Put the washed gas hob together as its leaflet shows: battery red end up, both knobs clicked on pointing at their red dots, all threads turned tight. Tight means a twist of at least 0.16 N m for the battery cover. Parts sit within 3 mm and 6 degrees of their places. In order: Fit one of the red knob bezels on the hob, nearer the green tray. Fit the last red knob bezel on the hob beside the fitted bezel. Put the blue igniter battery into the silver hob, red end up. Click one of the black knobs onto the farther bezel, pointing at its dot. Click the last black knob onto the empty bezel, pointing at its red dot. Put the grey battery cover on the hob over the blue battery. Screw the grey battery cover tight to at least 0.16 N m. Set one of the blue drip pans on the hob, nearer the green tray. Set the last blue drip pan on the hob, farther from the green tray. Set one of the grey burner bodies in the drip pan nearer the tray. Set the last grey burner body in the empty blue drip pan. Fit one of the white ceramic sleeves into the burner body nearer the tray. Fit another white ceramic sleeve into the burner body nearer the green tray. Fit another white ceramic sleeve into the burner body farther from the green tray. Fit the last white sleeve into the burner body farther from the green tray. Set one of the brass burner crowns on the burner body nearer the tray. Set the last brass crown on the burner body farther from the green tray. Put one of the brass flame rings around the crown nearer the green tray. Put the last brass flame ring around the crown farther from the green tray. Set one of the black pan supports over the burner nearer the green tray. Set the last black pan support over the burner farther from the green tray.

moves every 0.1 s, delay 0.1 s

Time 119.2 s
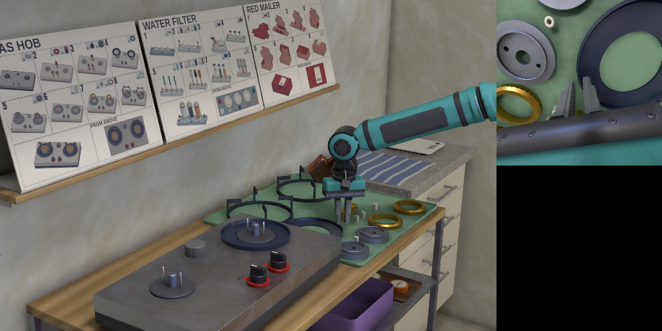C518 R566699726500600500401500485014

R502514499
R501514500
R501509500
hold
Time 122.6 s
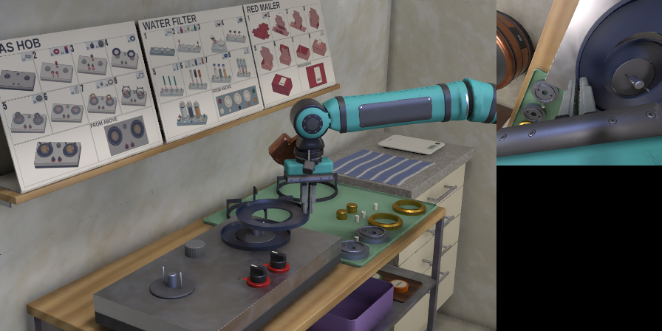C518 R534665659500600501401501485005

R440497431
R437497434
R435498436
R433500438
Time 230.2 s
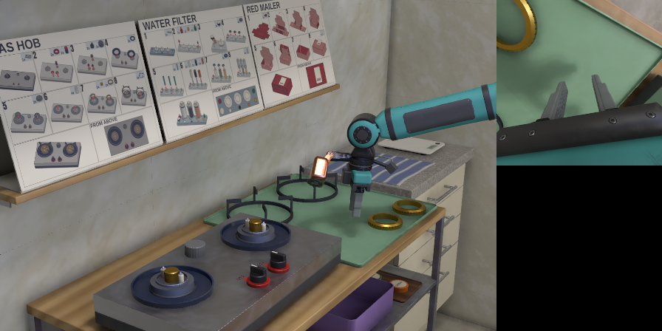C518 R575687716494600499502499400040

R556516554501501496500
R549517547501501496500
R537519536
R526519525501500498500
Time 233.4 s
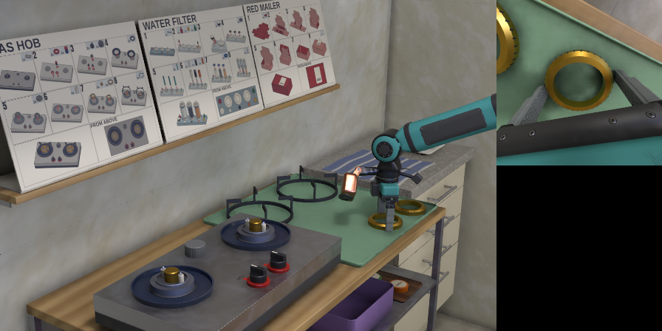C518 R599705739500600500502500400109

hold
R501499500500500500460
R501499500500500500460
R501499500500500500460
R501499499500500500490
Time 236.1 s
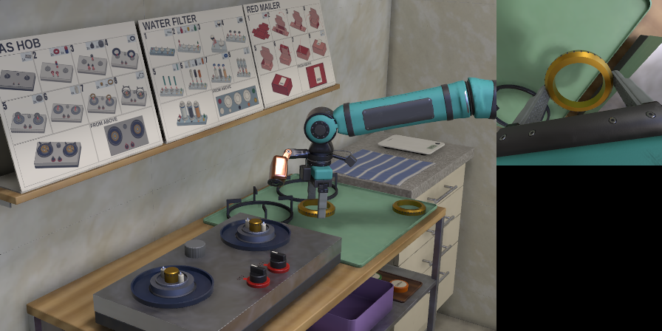C518 R542679701497600500517501401098

R430476451499494501500
R432479454499495501500
R439483458500495500500
R446486461500496500500
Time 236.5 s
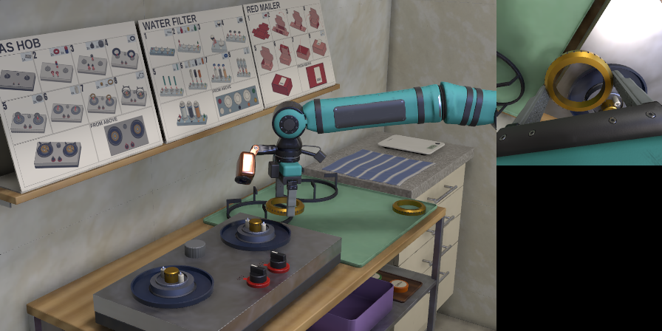C518 R521672686496600499522500403098

R457490466500496499500
R467495471500497498500
R478503478500497498500
R486510483500498498500
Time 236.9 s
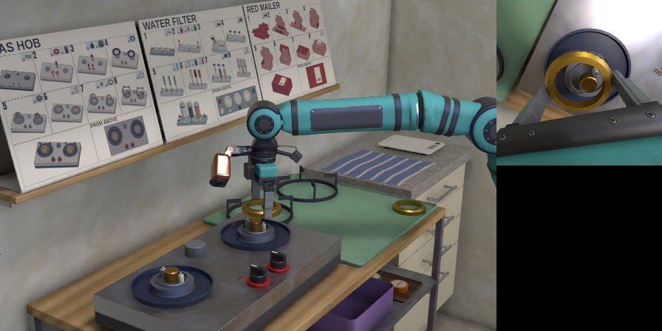C518 R507669676498600499526500404098

R493517489
R498519494500499499500
R500515497
R501508499
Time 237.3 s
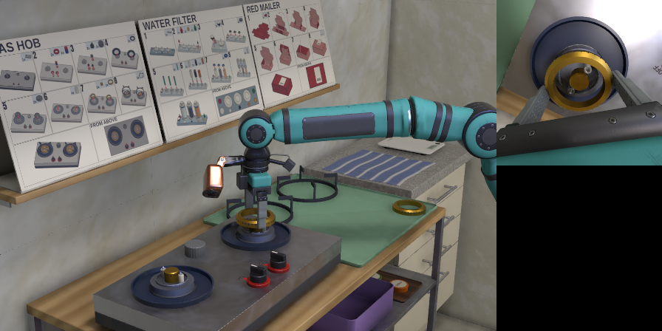C518 R504675672500600500528500404098

hold
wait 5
R502497501
hold
hold
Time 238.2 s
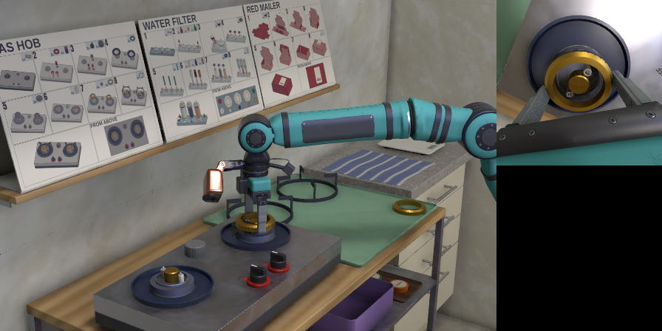C518 R504677672500600500528500404098

R502499501
R502501501
R502503501
R501504501
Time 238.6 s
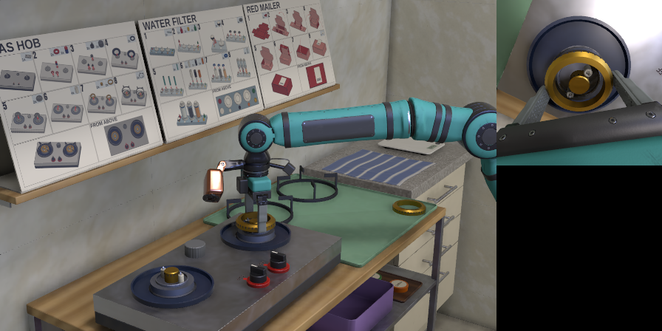C518 R504677672500600500528500404098

R501505500
R501505500
R501504500
R501502500
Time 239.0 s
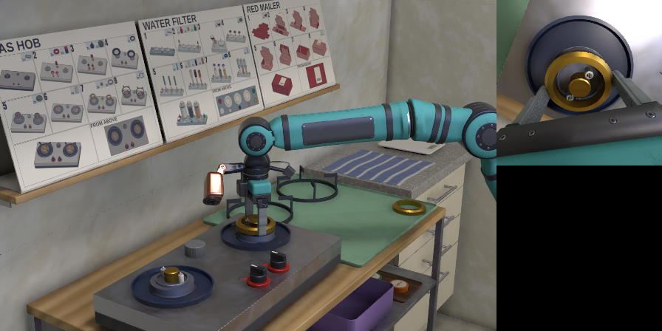C518 R504679672500600500528500404098

R501501500
hold
hold
hold
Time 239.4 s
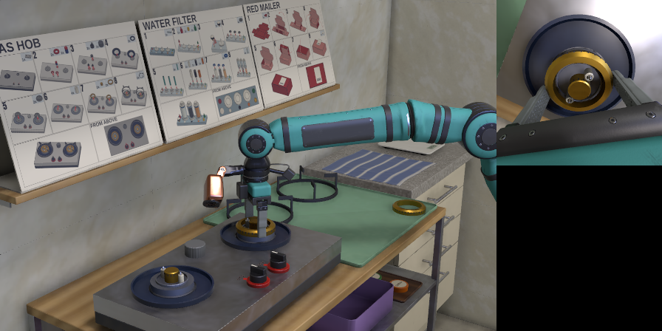C518 R504680672500600500528500404098

R502498501500500500512
hold
hold
R501499500
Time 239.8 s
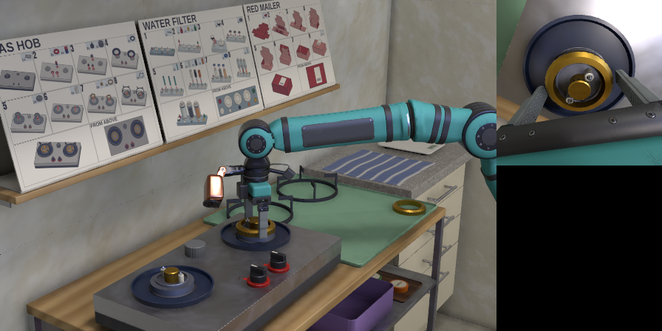C518 R504680672500600500528500404110

hold
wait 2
R501490501
R502481501
R504472503
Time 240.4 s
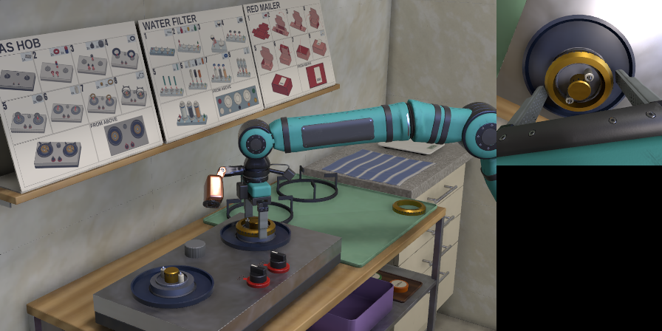C518 R504680672500600500528500404110

R508469505
R516474512500500501500
R526481520
R539492530499500503500
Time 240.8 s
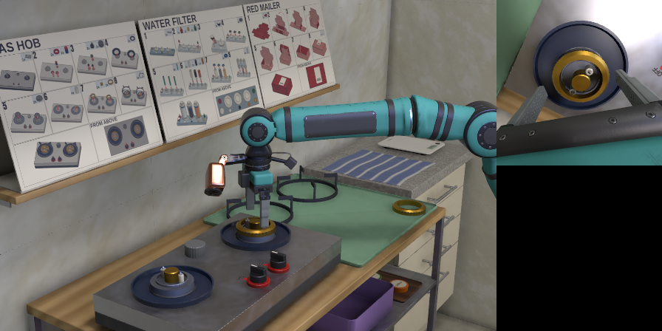C518 R506672673500600500528500404110

R549501539499500504500
R557509545499500505500
R563513550499500505500
R566514552498500506500
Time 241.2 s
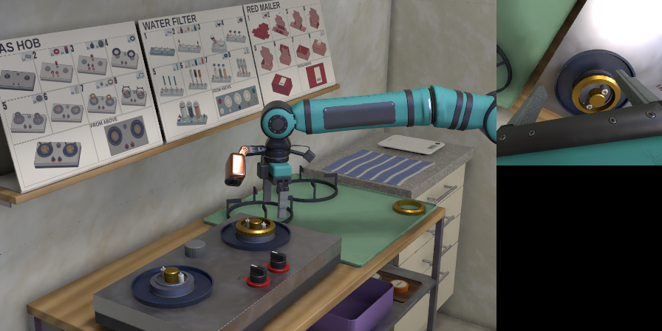C518 R518671683496600499528500404110

R568514553498500507500
R568514553498500507500
R568515553498501507500
R567515553498501507500
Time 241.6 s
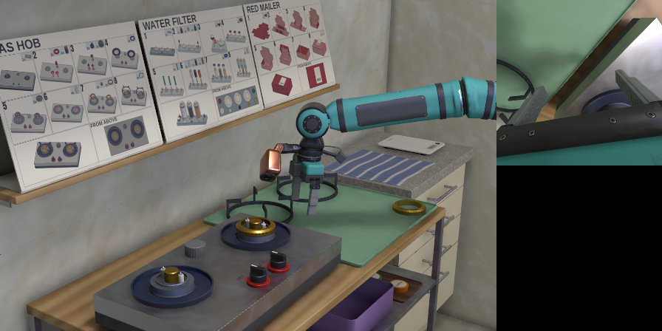C518 R538676699489599496528499404110

R567515553498501508500
R567515553499500508500
R568515553499500508500
R568515553499500508500
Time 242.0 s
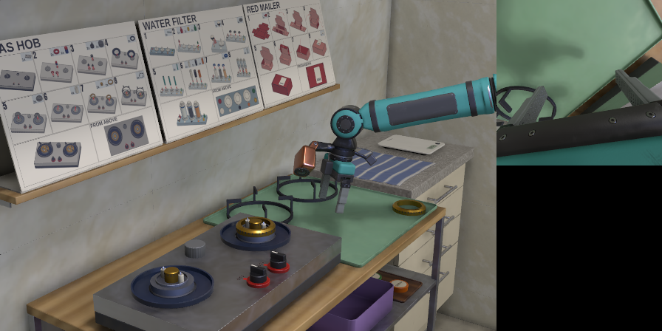C518 R558681716481598494528499404110

R568515553498500507500
R567515553498500507500
R567515553498500507500
R567515553499500507500
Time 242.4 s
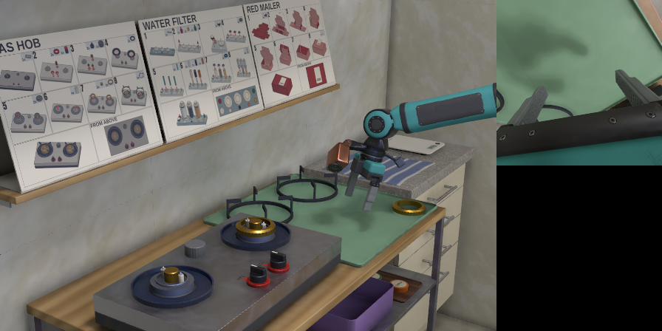C518 R579686732473596492528499404110

R567515553499500507500
R567515552499500506500
R565515551499501505500
R560514547499501504500
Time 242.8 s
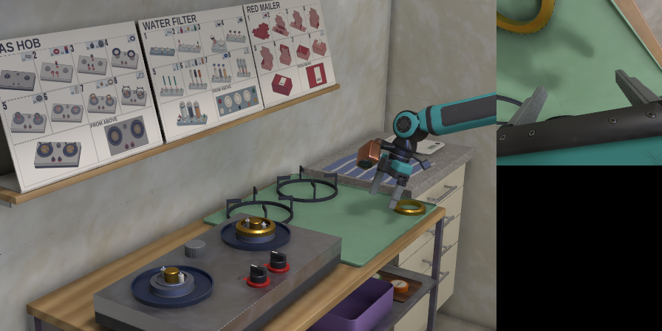C518 R599691748465593489528500404110

R554512542499500503500
R544510534500500502500
R534507526
R521504516
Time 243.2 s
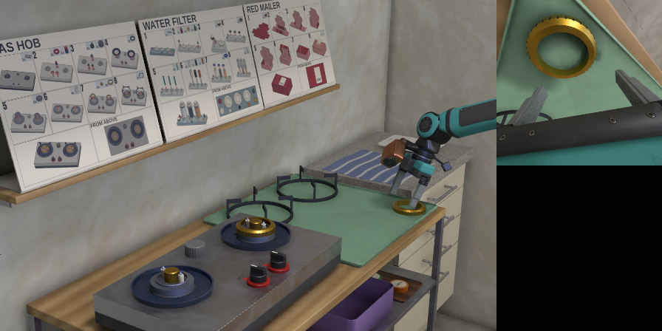C518 R616695762461591488528500404110

R511501509
R504500503
hold
R501499500500500500500
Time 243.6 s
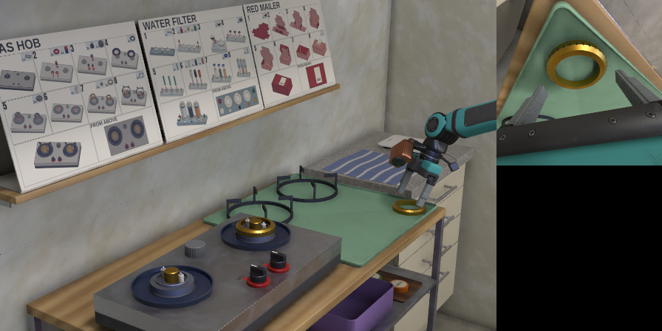C518 R621697766461591489528500404110

hold
hold
R500503499
R500508499
R500514499
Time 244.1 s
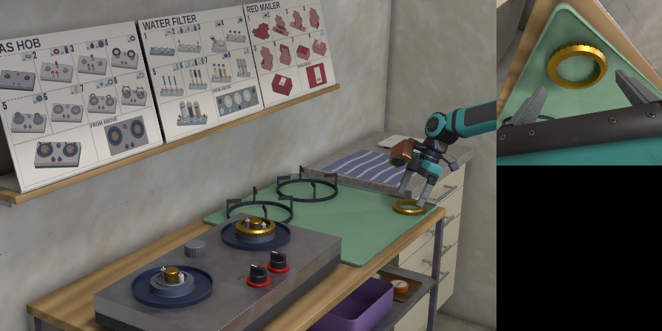C518 R622697766461591489528500404110

R500517499
R500516499
R500512499
R501507499
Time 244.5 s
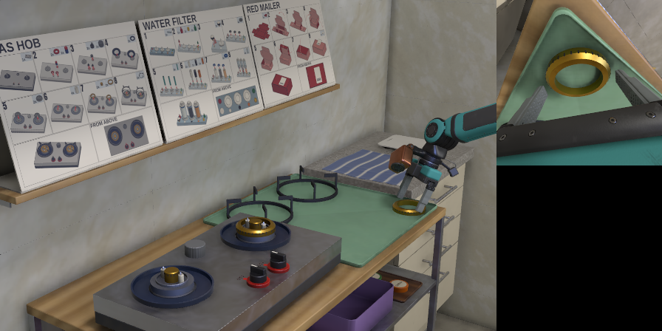C518 R621702766461591488528500404110

R501503499
hold
hold
hold
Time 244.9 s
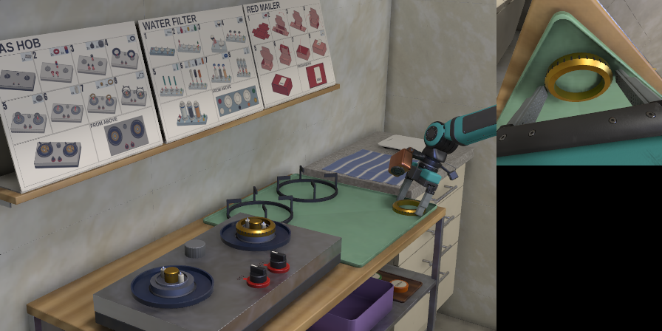C518 R621704766461591488528500404110

hold
hold
R500499498
hold
hold
R500499499
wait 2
R500499499500500500460
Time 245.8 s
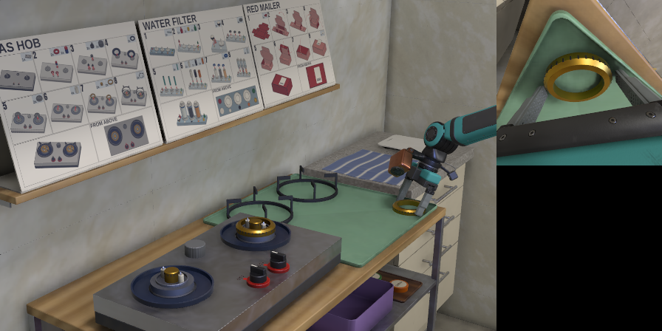C518 R621704766461591488528500404110

R500499499500500500460
R501499499500500500460
R501499499500500500490
R501499499500500500490
R501499499500500500490
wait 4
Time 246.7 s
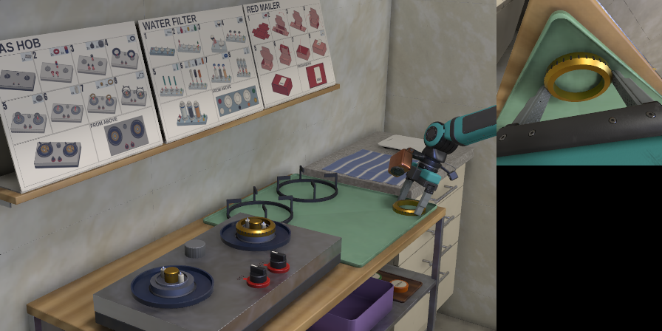C518 R621704766461591488528500404099

R495496495
R489493489500501500500
R481488481
R474483473500501501500
R466480465
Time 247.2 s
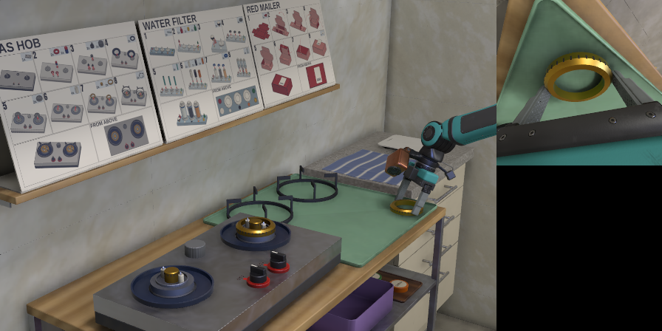C518 R618702762461591489527500404099

R459477458
R451475451
R445474445500499500500
R441474440500498500500
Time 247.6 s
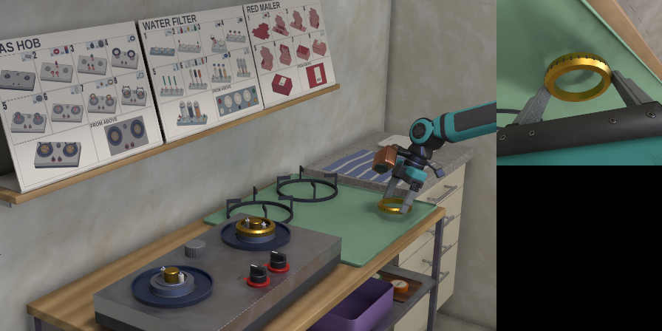C518 R605696750461591489527500404099

R440474437500497500500
R439475436500497500500
R439475435
R438476434499498501500
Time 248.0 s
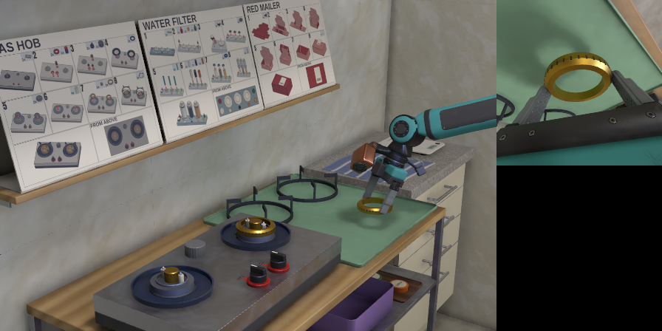C518 R587689732462592489529500404099

R438477434499498501500
R439477434
R440478433499499502500
R440478433
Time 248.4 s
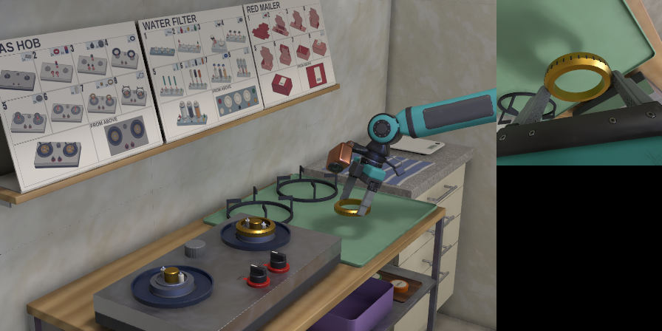C518 R568682712463592488530500405099

R440478432499500503500
R439478433499500503500
R439479433499501503500
R438479434499501503500
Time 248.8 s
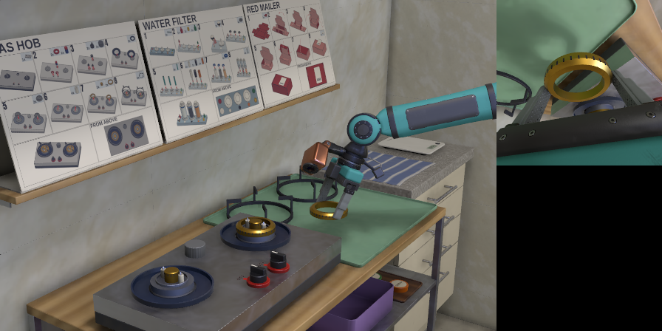C518 R549676692461591488530500405099

R438481434498501503500
R437481434
R437482434499500503500
R437483435499500503500
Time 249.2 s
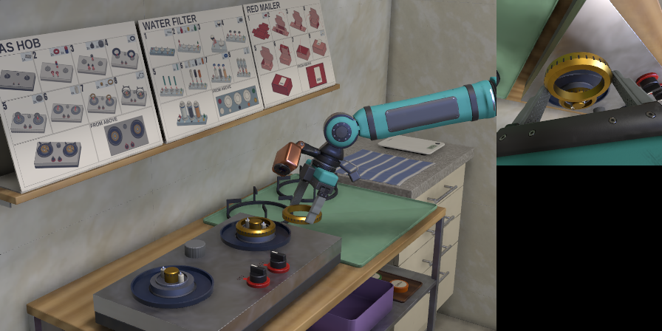C518 R530671672459590487529500404099

R436484436
R435486437
R434487437
R434488438
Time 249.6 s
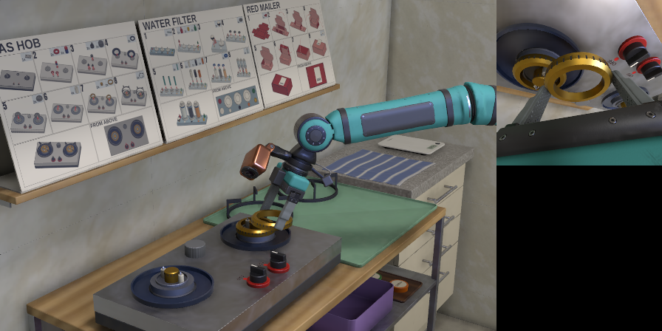C518 R508667650457590487529500404099

R434488438
R434489438500499501500
R434490439500499500500
R435491440
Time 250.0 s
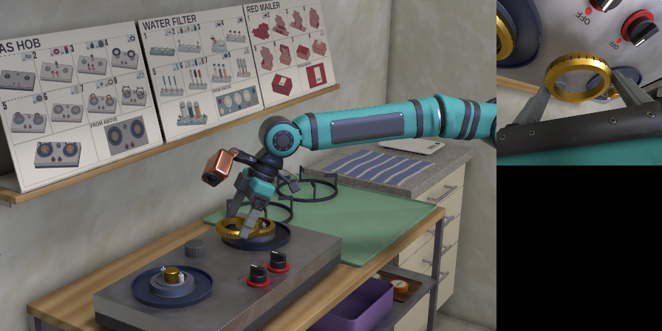C518 R490664633458590487529500404099

R438492441500500499500
R443496446
R449499450500501499500
R458506458500501499500
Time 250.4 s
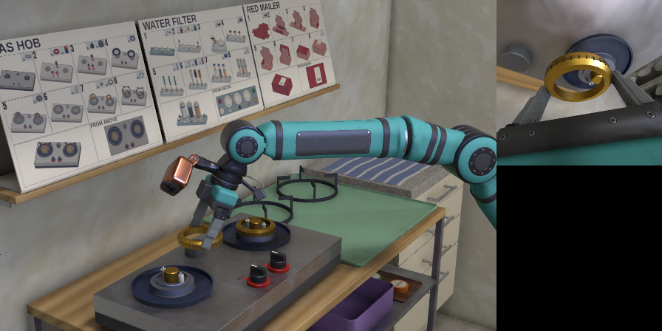C518 R471662616459590488529500404099

R467512466500501499500
R476521475500501499500
R484526483500501499500
R491528489500501499500
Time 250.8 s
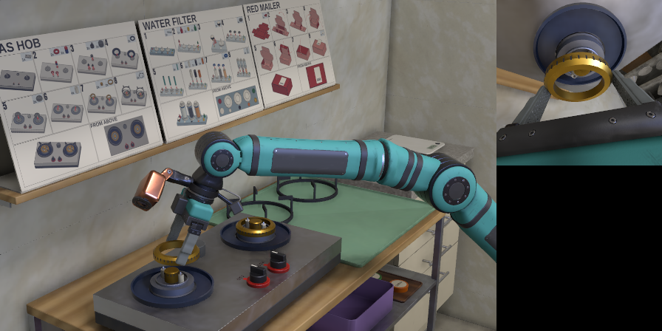C518 R460667605460591488528500404099

R496526494
R499517497
hold
hold
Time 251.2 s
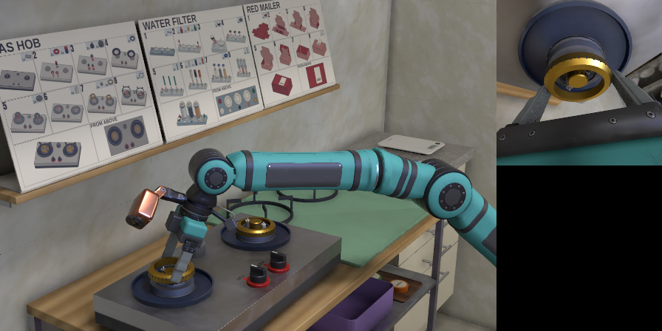C518 R458675603461591489528500404099

hold
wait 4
R502497501
R503497502
hold
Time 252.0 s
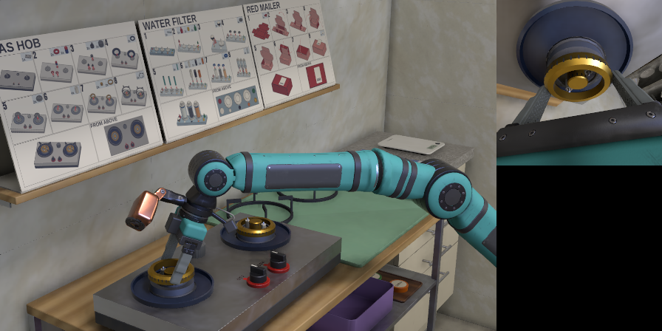C518 R458676603461591489528500404099

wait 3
R501498500
R501500500
R502502500
R502504500
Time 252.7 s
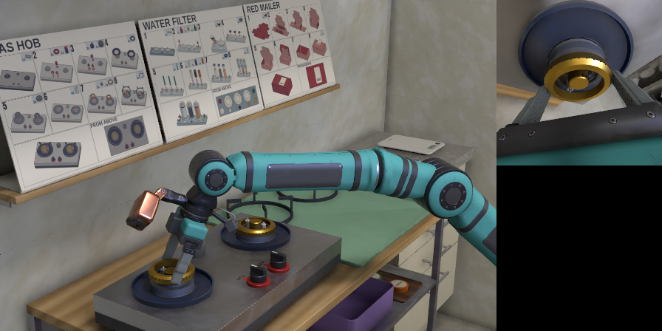C518 R458676603461591489528500404099

R502504500
R502504500
R502504500
R502503501
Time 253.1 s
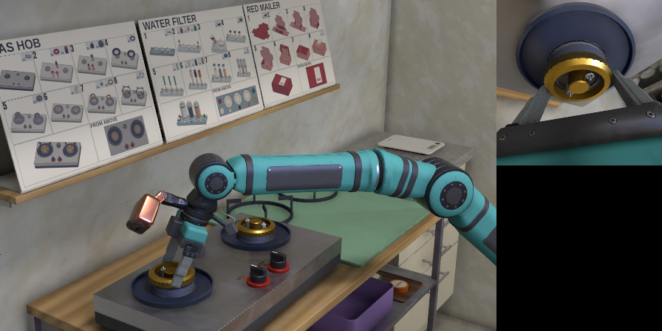C518 R458678603461591489528500404099

R501501501
hold
hold
R502498500
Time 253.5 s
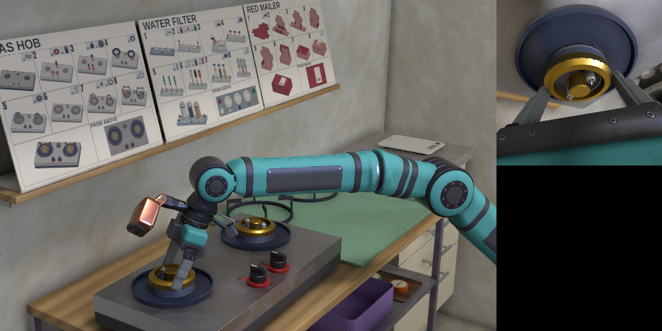C518 R458679603461591489528500404099

hold
hold
hold
R501498500500500500510
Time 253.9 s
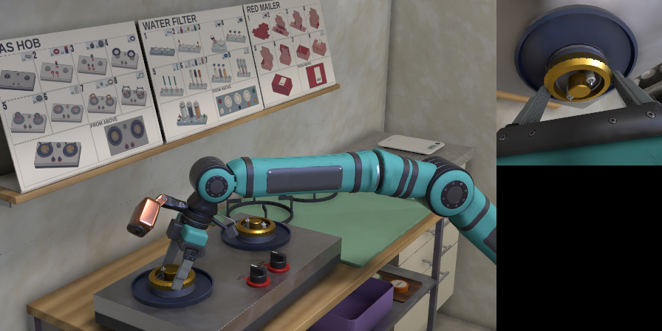C518 R458679603461591489528500404099

R501498500500500500509
hold
hold
hold
hold
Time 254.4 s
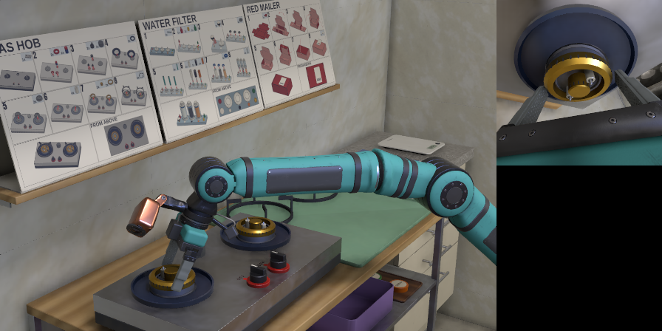C518 R458679603461591489528500404108

R502490501
R502483501
R503476503
R506476507500499500500
R513480516501497499500
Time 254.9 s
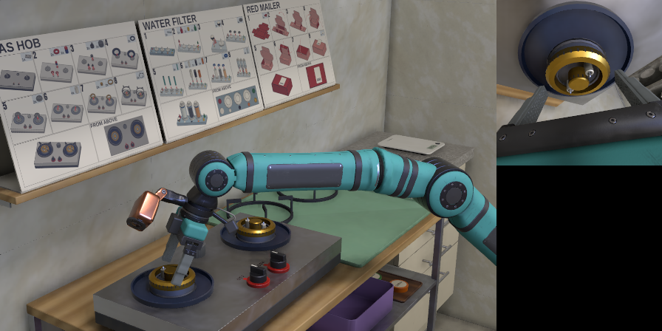C518 R458675603461591489528500404108

R522485527501495498500
R533490541501491496500
R541494552502488495500
R547497562503485494500
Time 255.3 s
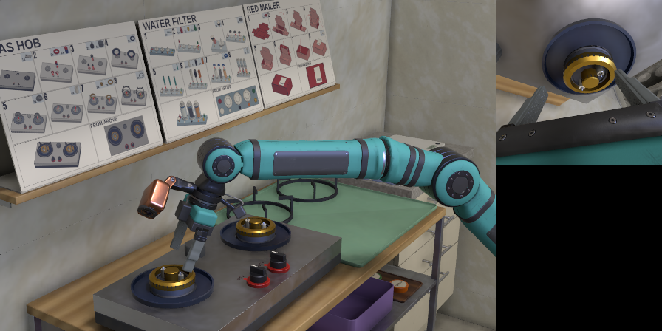C518 R464671612464592487533500406108

R551499567504482493500
R553500571504480492500
R553500574505478491500
R553501575506477490500
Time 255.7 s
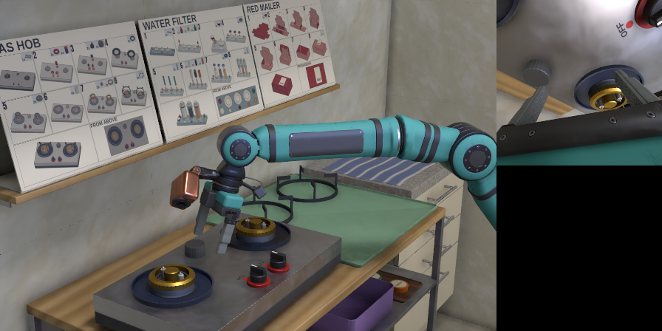C518 R479671632473595485550501414108

R551501577507476490500
R550502578508476490500
R548502579508475491500
R546502580509474491500
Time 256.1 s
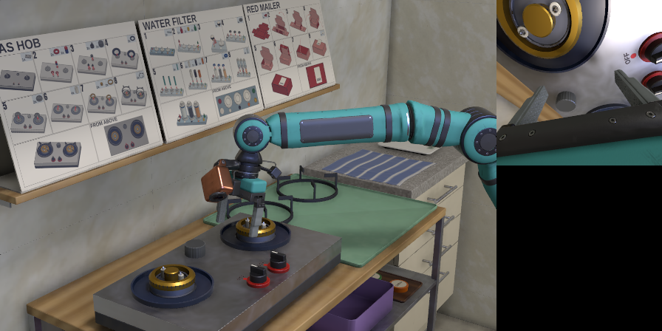C518 R494672655486598487571501429108

R544503582510474492500
R541504584511474493500
R539505585511474493500
R536505586512474494500
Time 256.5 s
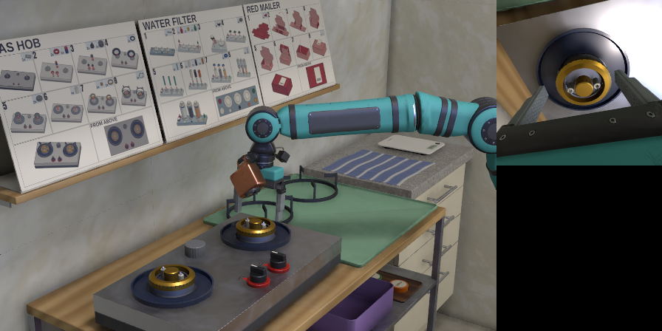C518 R507673680496600494587501451108

R532507587512475495500
R528507588512475496500
R525508589512476497500
R523509590512477498500
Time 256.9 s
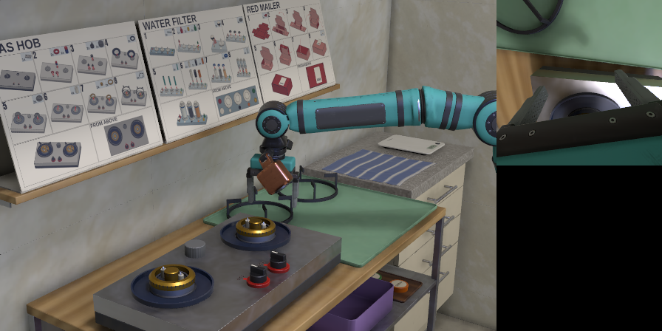C518 R517676706501600505597501477108

R521509590511478498500
R520509589510480499500
R519510586510481500500
R517513579509484500500
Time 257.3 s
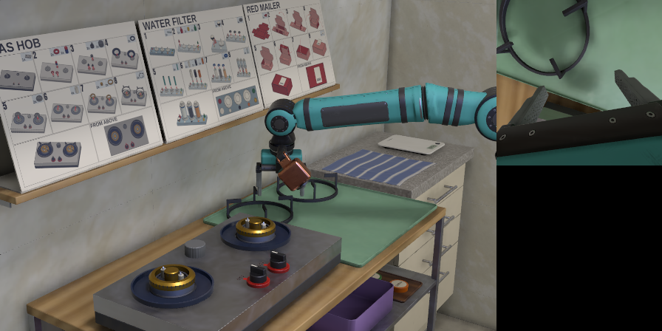C518 R524680736499599517600500503108

R515514569508487501500
R511517553505491500500
R508517537504494500500
R505513522
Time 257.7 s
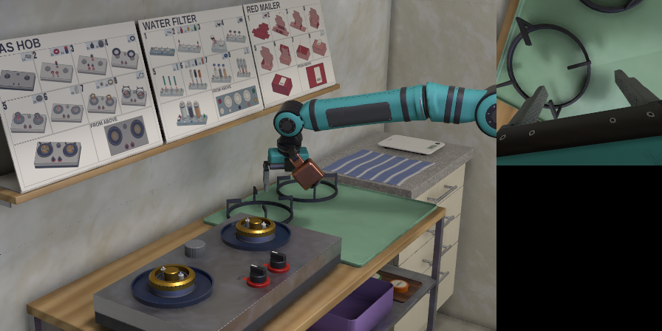C518 R528684753497597522599500514108

hold
hold
hold
hold
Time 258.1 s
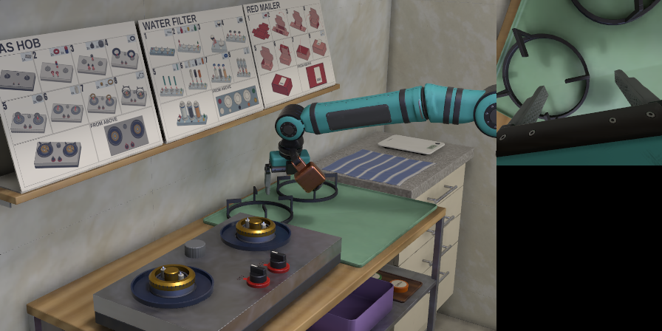C518 R528687757496597524599500516108

hold
hold
R500499500
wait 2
R499502503500500501460
R497505505500499501460
R497512505500499500460
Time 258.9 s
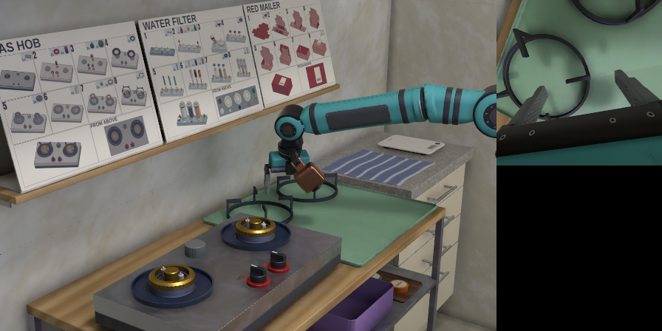C518 R528687757496597524599500516104

R498517504500499500475
R500518501500500500500
R501515500
R501510500
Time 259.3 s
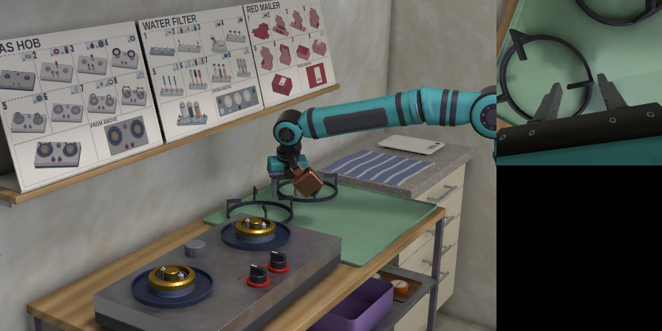C518 R527692759496597524599500517057

hold
hold
hold
hold
